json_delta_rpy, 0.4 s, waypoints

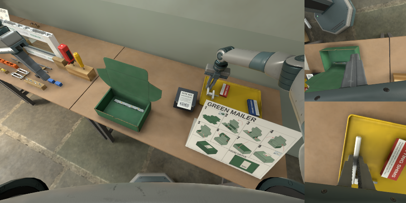R 721 -376 22, 0 0 -100, -33 -95 0, 11. L 512 421 338, -12 -29 -95, 38 87 -31, 0. Base. Head 0 56. Camera 128 1 738, 55 0 -83, 0 -100 0

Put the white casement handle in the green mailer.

{"right": {"position": {"x": -4.0, "y": 4.8, "z": 116.9}, "rotation": {"roll": -0.2, "pitch": 0.1, "yaw": -1.7}, "grip": 0.00}, "left": {"position": {"x": -0.3, "y": 0.1, "z": 0.1}}, "head": {"pan": 0.0, "tilt": -0.1}}
